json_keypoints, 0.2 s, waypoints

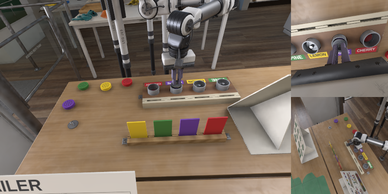R 653 -79 80, -1 0 -100, -30 -96 0, 11. Base. Camera 1087 -356 478, -70 22 -68, 38 92 -9
{"arm": {"points": [654.2, -79.0, 200.5, 657.6, -64.3, 80.4, 648.5, -93.5, 80.5]}, "base": [0.0, 0.0, 0.000]}

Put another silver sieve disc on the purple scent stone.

{"arm": {"points": [654.1, -79.0, 199.5, 655.9, -69.4, 79.5, 650.0, -88.5, 79.6]}, "base": [0.0, -0.1, 0.000]}
